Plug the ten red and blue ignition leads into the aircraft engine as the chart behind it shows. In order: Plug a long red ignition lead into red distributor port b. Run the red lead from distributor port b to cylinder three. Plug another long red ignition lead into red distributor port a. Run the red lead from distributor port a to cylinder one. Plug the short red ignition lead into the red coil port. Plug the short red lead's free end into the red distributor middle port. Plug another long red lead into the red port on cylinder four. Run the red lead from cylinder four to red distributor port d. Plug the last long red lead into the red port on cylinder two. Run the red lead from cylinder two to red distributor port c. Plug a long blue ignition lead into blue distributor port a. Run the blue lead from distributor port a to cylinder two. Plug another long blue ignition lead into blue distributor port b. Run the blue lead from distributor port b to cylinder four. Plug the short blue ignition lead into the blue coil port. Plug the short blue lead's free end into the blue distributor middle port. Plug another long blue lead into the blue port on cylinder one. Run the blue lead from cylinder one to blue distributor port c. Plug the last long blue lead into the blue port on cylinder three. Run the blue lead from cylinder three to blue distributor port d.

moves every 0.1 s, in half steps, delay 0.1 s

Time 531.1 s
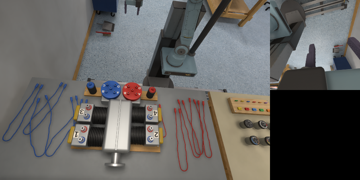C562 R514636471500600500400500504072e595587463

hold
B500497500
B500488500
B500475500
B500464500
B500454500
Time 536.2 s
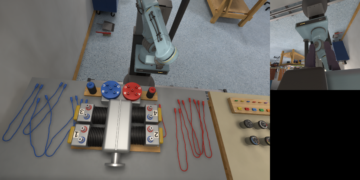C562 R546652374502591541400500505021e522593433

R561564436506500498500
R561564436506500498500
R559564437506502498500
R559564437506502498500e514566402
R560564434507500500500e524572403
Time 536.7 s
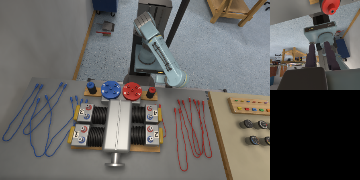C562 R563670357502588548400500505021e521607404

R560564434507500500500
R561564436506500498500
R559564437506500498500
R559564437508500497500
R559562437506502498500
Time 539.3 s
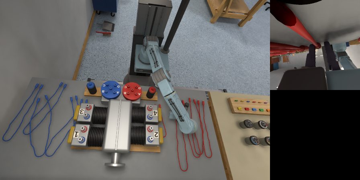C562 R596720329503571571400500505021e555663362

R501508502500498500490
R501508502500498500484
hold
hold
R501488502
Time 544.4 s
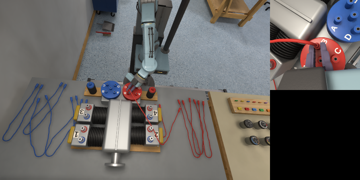C562 R506680342449570449432503573012e524593430

R500504500
R500498500
R500496500
hold
hold
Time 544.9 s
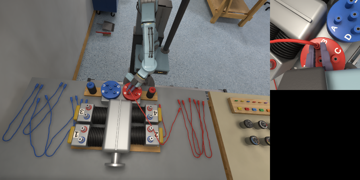C562 R506680342450571450432503573012e524593431

R500496500498500501510
R501496502498500501509
R501498502
hold
hold
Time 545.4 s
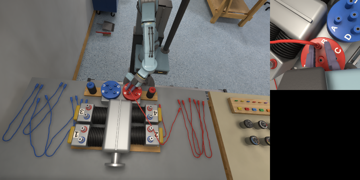C562 R506680342450570450432504573021e524593431

R502502499
R511484505
R523450516502500499500
R542438527506500494500
R564458528516498487500
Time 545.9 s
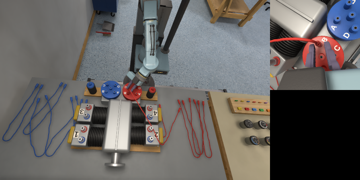C562 R509675343450571450432504573021e528591435

R577488519524494482500e514494514
R581512514528492477500e487504492
R580526512530494476500
R581528511531494475500
R582528508531492475500
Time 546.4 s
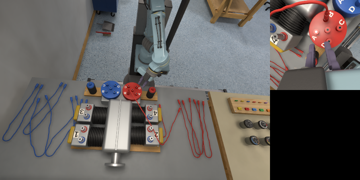C562 R528672349465586464429500571021e532589438

R581528507531492475500
R580530502531494477500e462532434
R582530497531494477500
R579532489530494476500
R578532484530494476500
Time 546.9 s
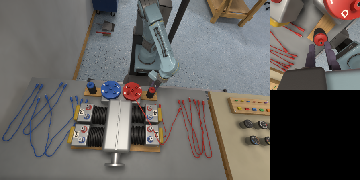C562 R550679350486599490425497566021e524596423

R579534482530492476500
R577536475530492476500e488564405
R578536470530494476500e494574401
R578536463530494476500e507580402
R577536461530494476500e520584407
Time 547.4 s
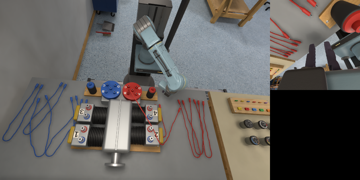C562 R572688345508598517420496560021e521612398

R574538456528494477500e530590411
R576540452528494477500e541598413
R576538452528494477500e551600421
R573540454528494477500
R568546458526494478500
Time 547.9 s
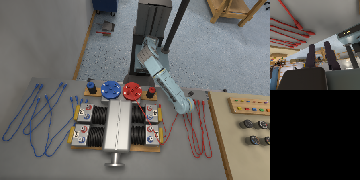C562 R593698333526586544416498554021e530637374

R550552470518496483500
R525558483509498492500
R508548495
R502522499
hold
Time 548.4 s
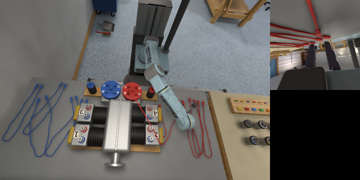C562 R604711326534574557414500551021e542657364

R499500498
hold
R502506506507500496500
R504516514518498491500
R505524518521498488500
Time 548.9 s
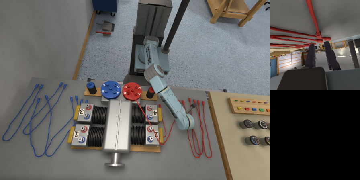C562 R604712327535573558414500551021e542658363

R505528516514498493500
R502526511507498496500
R502526506e495520496
R499516503e493514497
hold
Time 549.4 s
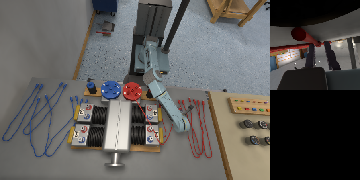C562 R605719330538564567413500550021e541665361

R500506500
hold
hold
R500506500498500501490
R500506500498500501490
R500506500500500500490
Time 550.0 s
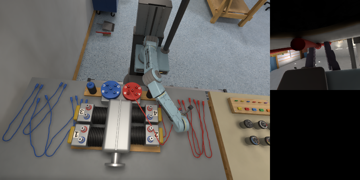C562 R605719330538564567413500550017e541666361

R500506500500500500487
hold
hold
R502484499
R502446499
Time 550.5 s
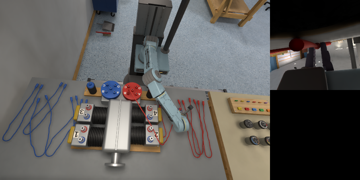C562 R605719330538564567413500550013e541666361

R498414504495500503500
R491402508491502508500e488428522
R484402513484502513500
R480400518478502517500
R477396523473504520500
